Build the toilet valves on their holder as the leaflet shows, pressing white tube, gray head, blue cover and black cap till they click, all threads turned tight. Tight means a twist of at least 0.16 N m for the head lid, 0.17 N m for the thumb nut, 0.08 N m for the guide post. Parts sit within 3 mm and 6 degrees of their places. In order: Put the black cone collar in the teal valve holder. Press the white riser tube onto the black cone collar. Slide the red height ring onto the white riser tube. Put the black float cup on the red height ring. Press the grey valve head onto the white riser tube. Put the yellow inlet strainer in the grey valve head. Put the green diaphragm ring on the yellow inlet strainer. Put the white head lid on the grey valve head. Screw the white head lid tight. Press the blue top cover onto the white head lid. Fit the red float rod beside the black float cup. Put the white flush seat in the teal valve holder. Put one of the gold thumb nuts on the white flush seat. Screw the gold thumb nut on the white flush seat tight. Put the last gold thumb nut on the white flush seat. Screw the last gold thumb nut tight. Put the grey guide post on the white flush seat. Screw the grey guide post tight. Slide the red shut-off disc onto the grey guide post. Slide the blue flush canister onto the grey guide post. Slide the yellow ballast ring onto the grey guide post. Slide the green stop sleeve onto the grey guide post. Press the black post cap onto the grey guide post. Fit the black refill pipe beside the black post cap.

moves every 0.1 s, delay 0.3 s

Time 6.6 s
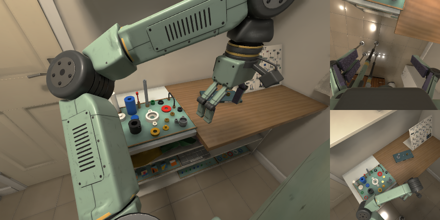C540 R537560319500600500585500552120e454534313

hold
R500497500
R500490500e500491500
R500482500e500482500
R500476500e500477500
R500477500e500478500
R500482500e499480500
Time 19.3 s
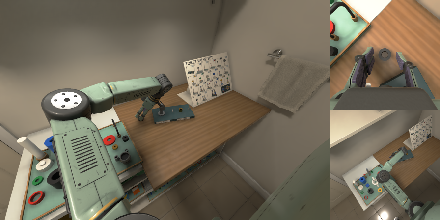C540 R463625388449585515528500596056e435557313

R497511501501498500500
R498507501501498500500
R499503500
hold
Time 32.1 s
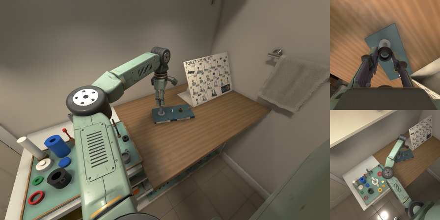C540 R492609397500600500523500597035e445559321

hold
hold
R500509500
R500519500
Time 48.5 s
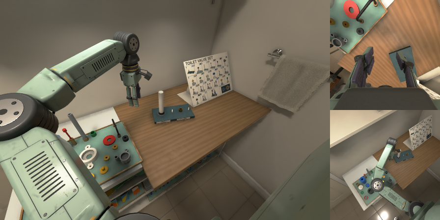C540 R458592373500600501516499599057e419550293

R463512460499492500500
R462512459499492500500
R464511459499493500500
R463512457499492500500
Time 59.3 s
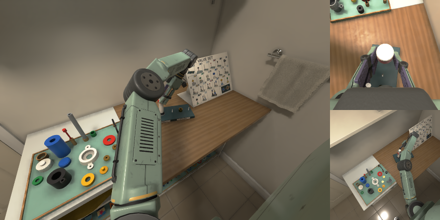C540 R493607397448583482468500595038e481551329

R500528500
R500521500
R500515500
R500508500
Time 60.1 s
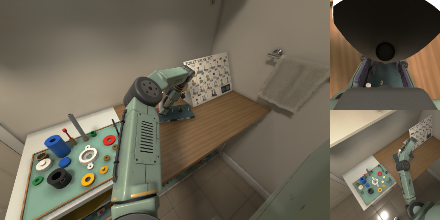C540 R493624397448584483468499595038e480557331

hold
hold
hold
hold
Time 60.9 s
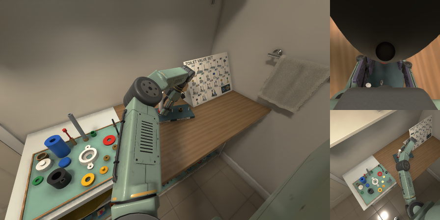C540 R493623397448584483468500595051e480557331

R500463500501500496500
R499469500503500489500
R497472500506500480500
R497470499509499472500
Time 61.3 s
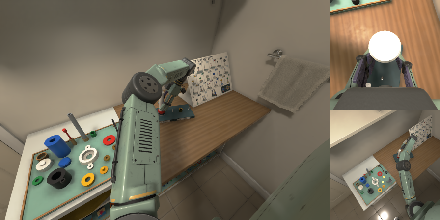C540 R493611397450585484468500595051e479551329

R497469498510499470500e440490478
R497471499509500472500e443503481
R497476499506500480500e461505486
R497477498503500490500
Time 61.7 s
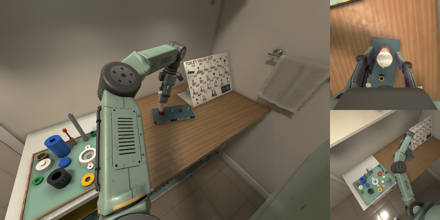C540 R492598397482598494468500595051e460543321

R491481490e486497491
R481488480500502500500e475501486
R470497471499503500500
R465503466500504500500
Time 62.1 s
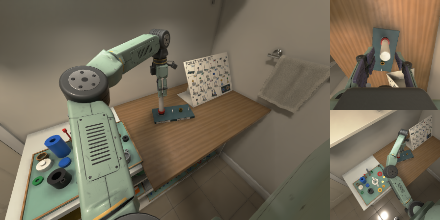C540 R490589395500600500468500595051e449543316

R463508462499505500500e456506467
R462509461499506500500e456515467
R461510462499506500500e460515466
R462510462499506500500
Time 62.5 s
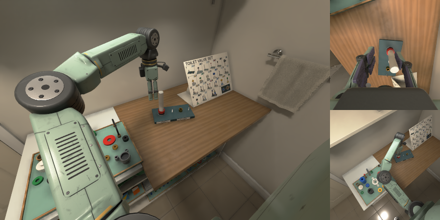C540 R477589382500600501474499597051e432544304

R462511461499507500500
R462511461499507500500
R462511462499507500500
R463510462499507500500
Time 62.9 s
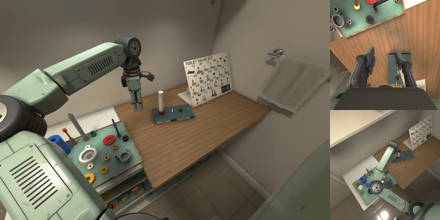C540 R461593366500600501483499599051e416549288

R462510462499508500500e481505453
R462510462499508500500e485503452
R462510462499507500500
R462510462499507500500
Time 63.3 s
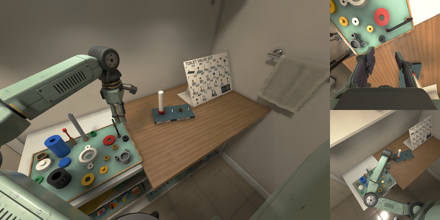C540 R445597350500600501493499600051e406552269

R462510462499507500500
R463510462499507500500
R463509462499507500500
R462509462499506500500e503501452
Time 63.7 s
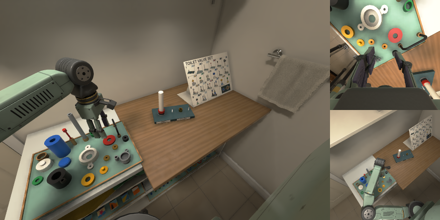C540 R429602334500600501504499600051e401557249

R462510461500506500500e507497452
R463510462500505501500
R463511463500505500500
R465513465499504500500
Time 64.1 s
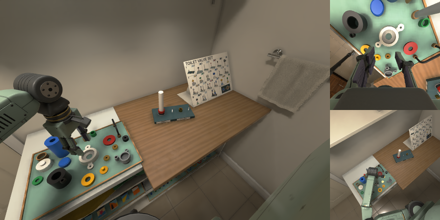C540 R414606318501600500513500599051e402560229

R471514471499503500500
R481515480
R489511489
hold
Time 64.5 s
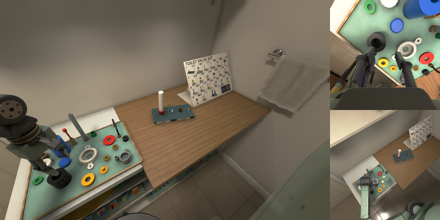C540 R400611303501600500519500598051e404566214

R499501500
hold
hold
R501505500500500501523
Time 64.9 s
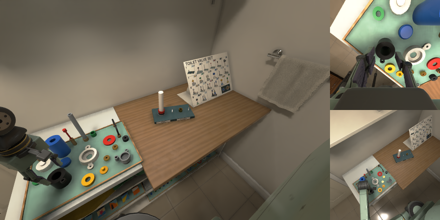C540 R397614301501600500520500598051e405568212

R501510500
R500516501
R499518501
R500519500
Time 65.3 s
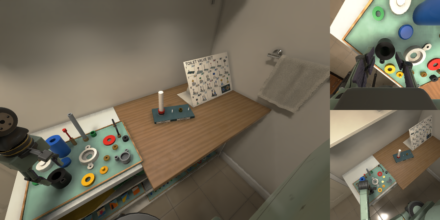C540 R397616301500600500520500598059e405569212

R500517500
R500511500
hold
hold
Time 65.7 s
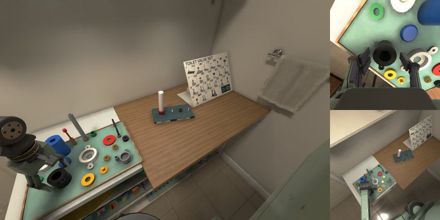C540 R397623301500600500520500598074e404572211

hold
R500500500500500500477
hold
hold
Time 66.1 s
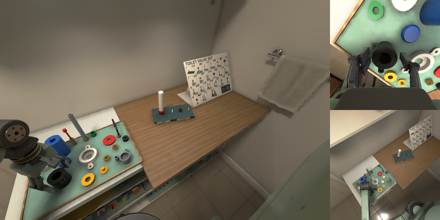C540 R397624301500600500520500598074e404573211

hold
hold
hold
hold
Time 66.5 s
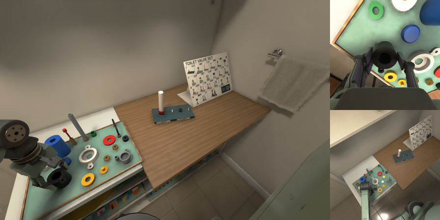C540 R397624301500600500520500598055e404573211

hold
R500495500
R500487500
R505480505500501500500
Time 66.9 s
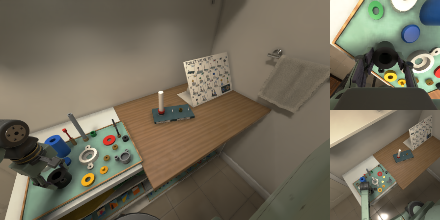C540 R397624301500600500520500598055e404573211

R514476514500502500500
R523475524500504500500
R530478531500506500500
R534480535500508500500
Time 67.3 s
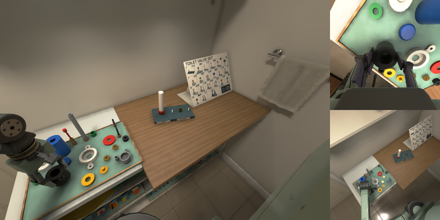C540 R399617304500600500521500598055e404569214

R537482537500509500500
R537483537500509499500
R537484537500510499500
R537484537500511500500
